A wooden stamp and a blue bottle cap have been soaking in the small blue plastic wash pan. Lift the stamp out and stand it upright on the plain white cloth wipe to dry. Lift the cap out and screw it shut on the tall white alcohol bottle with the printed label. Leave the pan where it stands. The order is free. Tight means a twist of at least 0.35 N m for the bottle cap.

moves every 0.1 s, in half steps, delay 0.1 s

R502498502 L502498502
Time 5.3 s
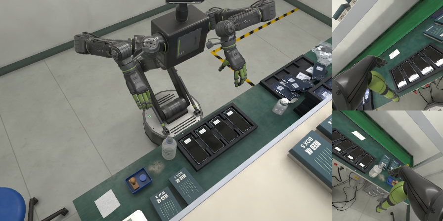C555 R476707407500600500558500419096t515488623i521606624m504606625r487607622l472604602e406685470 L577703434500600500442499582096t515512623i521394624m504394625r487393622l472396602e622661505

hold
Ri501500500r500489501l500498501
Ri502500500m501500500r500458494l502476507
Ri502500500m502500500r502437467l506446496
Rm502500500r503450448l507440468
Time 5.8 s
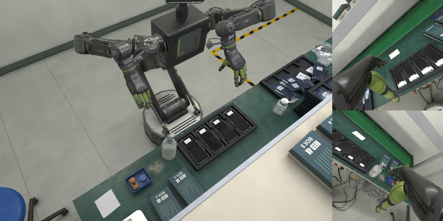C555 R476707407501600500558500419096t515488623i523605624m505606625r487576620l473588608e406685470 L577703434500600501442499582096t515512623i521394624m504394625r487393622l472396602e622661505

Rl505463455
Rl501490465
Rl500500486
Rt500501500i500499500m500499500r500501495l500501494
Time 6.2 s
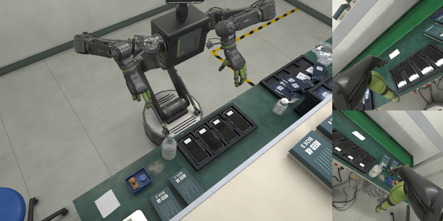C555 R476707407501600500558499419096t515488623i523606624m506606625r490539571l478538564e406685470 L577703434500600501442499582096t515512623i521394624m504394625r487393622l472396602e622661505

R500502492t500512501i500485501m500488500
R497510480500502498500
R494520462500506494500t500514501i501487500m500488500
R489530443501510490500t500512500i501489500m500488500
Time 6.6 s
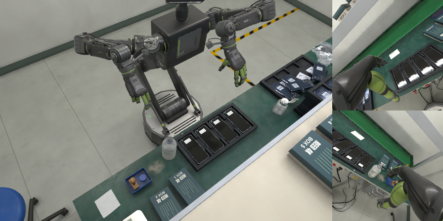C555 R475709403502600500557499418079t515499624i523591625m506595625r490540566l479539560e406685469 L577703435500600501442499582096t515512623i521394624m504394625r487393622l472396602e622661505

R484540427501512488500t500513500i500495500m500488500
R483546415501512488500t500505500i500495500m500494500
R481550409499512488500t500504500i500496500m500495500
R481552409499514488500t500504500m500498500r500500499
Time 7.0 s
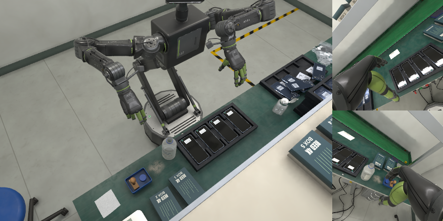C555 R472718386511599501550495413058t515511624i524583625m506584625r490540566l479539560e406687465 L577703434500600501442499582096t515512623i521394624m504394625r487393622l472396602e622661505

R481550409499514486500t501519498i499491499m500491498r500500497l500500498
R481548409501514486500t500507499i499496499m500495499r500500499l500500499
R481550407501514488500t500496500i500502500m500501500r500500501l500500501
R481550407499514488500
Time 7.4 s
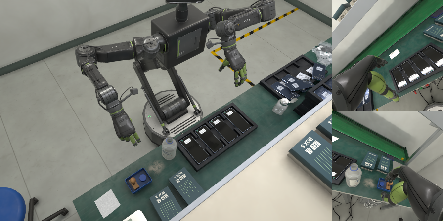C555 R468730366521598500540492409039t515522623i523576625m506577624r490540565l478539558e409691455 L577703434500600501442499582096t515512623i521394624m504394625r487393622l472396602e622661505

R481550409499514486500m500503501
R481550409499516486500
R481546415499514488500
R482540423499512490500
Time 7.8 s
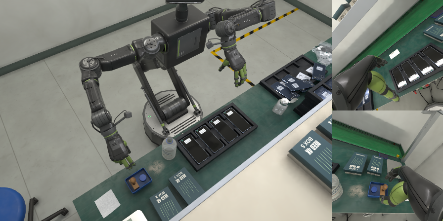C555 R464742345531595498529489405052t515514624i524580625m506581625r490540566l478539560e415698442 L577703434500600501442499582096t515512623i521394624m504394625r487393622l472396602e622661505

R487530439498510492500
R492520459498508494500
R497510480
R500500494
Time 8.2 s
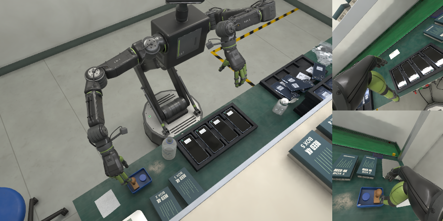C555 R461748333536593496522487403052t515513624i524580625m506581625r490540566l478539560e422704433 L577703434500600501442499582096t515512623i521394624m504394625r487393622l472396602e622661505

hold
R500496502
hold
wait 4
R502492506
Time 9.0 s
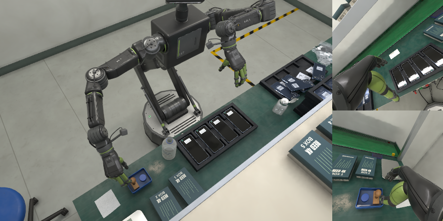C555 R461749333536593496522487403052t515513624i524580625m506581625r490540566l478539560e422705432 L577703434500600501442499582096t515512623i521394624m504394625r487393622l472396602e622661505

hold
hold
hold
R504510502t500502500i500499500m500499500
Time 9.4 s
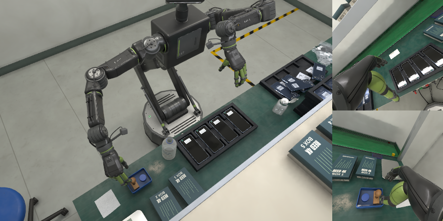C555 R461748333536593496522487403052t515513624i524580625m506581625r490540566l478539560e422705433 L577703434500600501442499582096t515512623i521394624m504394625r487393622l472396602e622661505

R506526502t500512499i500494500m500494499r500500499l501500498
R508544500t500504500i500495500m500495500r500501500l501500500
R510554499t501513498i499493499m500493498r500500499l500500499
R512554499t500497500i500499500m500500501r500500501l500500501
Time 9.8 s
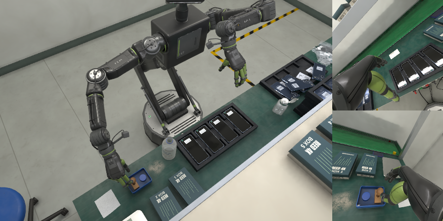C555 R463756333536593496522487403040t515520624i524575625m506576625r490540566l479539559e423706432 L577703434500600501442499582096t515512623i521394624m504394625r487393622l472396602e622661505

R512548501t500496501i500501501m500501501
R512536503500502500500i501502501
R510524503
R506510502500500500500
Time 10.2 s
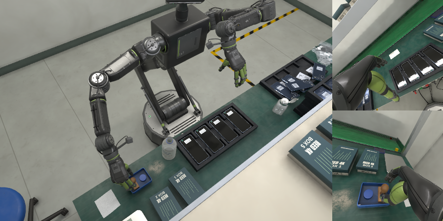C555 R465766332536593496521487403043t515518625i524575626m506576626r490540566l479539560e425709430 L577703434500600501442499582096t515512623i521394624m504394625r487393622l472396602e622661505

hold
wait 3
Rt500507500i500494500m500494500
hold
Rt500506500i500494500m500494500
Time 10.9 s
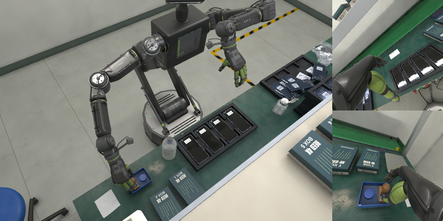C555 R466767332536593496522487403036t515521625i524572626m506572626r490540566l479539560e425709430 L577703434500600501442499582096t515512623i521394624m504394625r487393622l472396602e622661505

Rt500505500i500494500m500494500
Rt500502499i500498499m500498499r500500499
Rt500507499i499496499m500496499r500500498l500500498
Rt500502499m500498499r500500499l500500499
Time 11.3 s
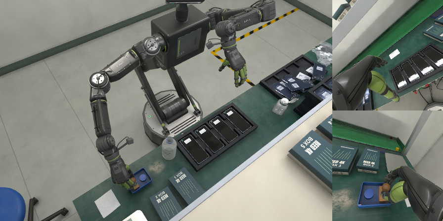C555 R466767332536593496522487403025t515526624i524566625m506567625r490540566l479539560e425709430 L577703434500600501442499582096t515512623i521394624m504394625r487393622l472396602e622661505

Rt500506499i499496500m500497499r500500499l500500499
Rt500509498i500495499m500495499r500500497l500500497
Rt501510498l501500497
R502490502t501510498i500495499m500494499r500500497
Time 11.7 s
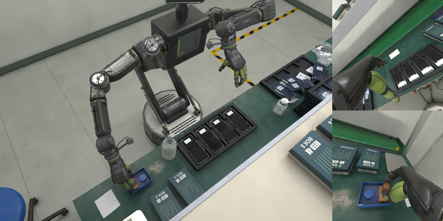C555 R466767332536593496521487403020t515529624i524563625m506565625r490540563l479539557e425709430 L577703434500600501442499582096t515512623i521394624m504394625r487393622l472396602e622661505

R502476502r500500497l501501498
R498458500t500508498i499496499m500495498l500501498
R492442498500502500500t500506499i499498500m500497499r500500497l500500498
R475444485500512500500t500504499i499499500r500501498l500501498
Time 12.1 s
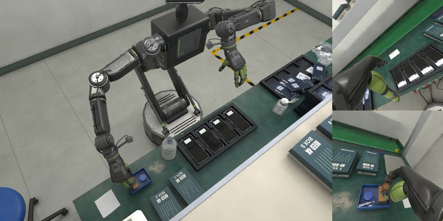C555 R465761332536593496521487403020t515529624i524563625m506565625r490540560l479540554e425708430 L577703434500600501442499582096t515512623i521394624m504394625r487393622l472396602e622661505

R448468465500528500500t500503499i500499500m500498499l500501499
R429492450500538500500t500502499r499501501l500500501
R419508441500542500500i500500499m500499499r499500502l500499502
R421518443498542500500t500502500r500500503l500499503
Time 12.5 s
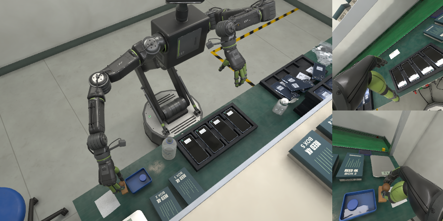C555 R453756323535593488500488401021t515528624i524563626m506565625r490541559l479540554e426708429 L577703434500600501442499582096t515512623i521394624m504394625r487393622l472396602e622661505

R431522450498540500500t500501500m500499500r500500503
R446520461498532502500t500506499i500498500m500497499
R461514474498522502500t501510498i500496500m500495499r500501499l500500499
R479506487498512502500t501509498r500500497l501501498
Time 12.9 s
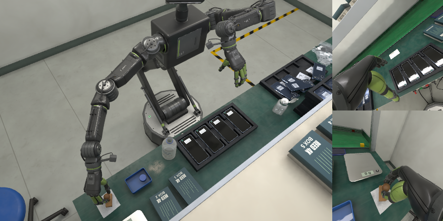C555 R439761312531593480474488404021t515529624i524563625m506565625r490541562l478540556e434713422 L577703434500600501442499582096t515512623i521394624m504394625r487393622l472396602e622661505

R492500496500506502500t501506498r500500497
Rt500504499i499498499m500497499r500501497l500501498
Rt500503499r500501499l500500499
Rt500503500i500499500m500498499r500500501l500500501
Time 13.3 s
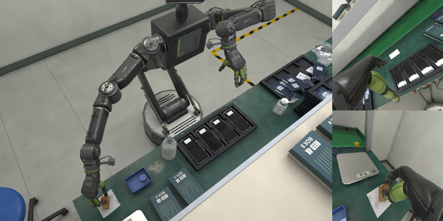C555 R437762310529593479470488405020t516529624i524563625m506564626r490542559l478541553e438713420 L577703434500600501442499582096t515512623i521394624m504394625r487393622l472396602e622661505

Rt500502500r500499502l501499502
Ri500499500m500499500r500499503
Rl500499502
Rt500502500r500500502
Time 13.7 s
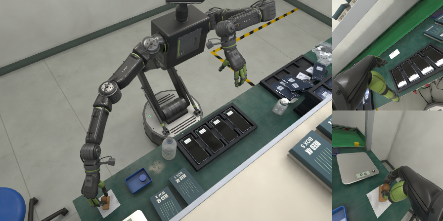C555 R437762310529593479470488405021t515528625i524563625m506565626r490541561l479540555e438713420 L577703434500600501442499582096t515512623i521394624m504394625r487393622l472396602e622661505

R500500506r500500502l500500502
R498508506i500500499m500499499
R498514506
R500516506t500501499r500500501
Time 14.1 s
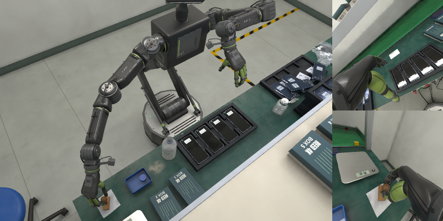C555 R436764311529593479470488405021t515528625i524563625m506565625r490541563l479540557e438714420 L577703434500600501442499582096t515512623i521394624m504394625r487393622l472396602e622661505

R500516506i500500501l500500501
R502512504
R502508504i500499500
Rt500500501i500499499m500501500l500500499
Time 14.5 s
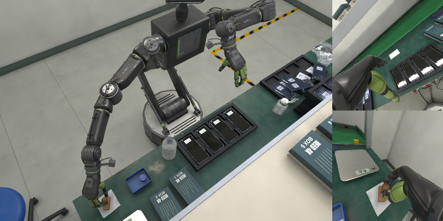C555 R436768311529593478470488405021t516528624i524564626m506564625r490541564l478540558e439716420 L577703434500600501442499582096t515512623i521394624m504394625r487393622l472396602e622661505

Rt500498501i500502499m500503500
Rt500496500i500504499m500505500
Rt500489499i500511500m500510500l500500501
Rt500491499i500510500r500500501
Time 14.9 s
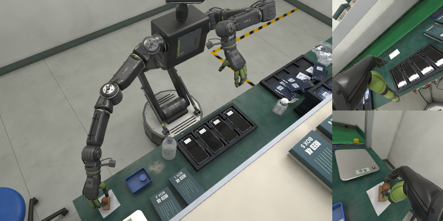C555 R436768311529593479470488405028t515525625i524567625m506569625r490541564l478540557e439716419 L577703434500600501442499582096t515512623i521394624m504394625r487393622l472396602e622661505

R502496504t500495500i500506501
Rr500500501l501500501
hold
hold
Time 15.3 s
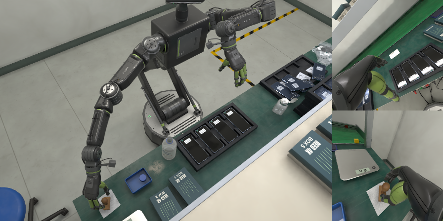C555 R436768311529593479470488405043t515517625i524575626m506576625r490541565l479540559e439716419 L577703434500600501442499582096t515512623i521394624m504394625r487393622l472396602e622661505

R498482506i500501500e494486504
R496466508
R493448512
R499440516t500501500i500499500
